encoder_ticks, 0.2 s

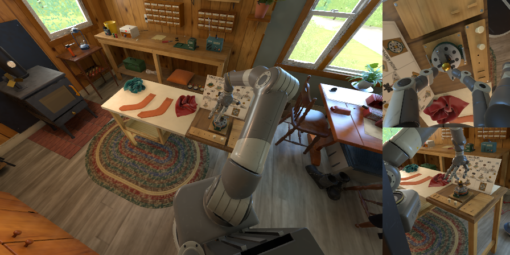R joints 47 52 33 81 -50 66 -146, 641 -282 163, 0 0 -100, -53 85 0, 30, tips 0 -31 176, 30 123 158, 0 23 178, -30 123 157. Torso joints 864. Base. Camera 12 137 894, 59 -16 -79, -26 -97 0
2582,2642,2428,2967,1481,2802,387,30,0,-31,176,30,123,158,0,23,178,-30,123,157,864,0,0,2048

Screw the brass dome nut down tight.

2581,2641,2428,2966,1482,2802,389,23,0,-27,175,30,122,158,0,20,176,-30,123,158,864,0,0,2048
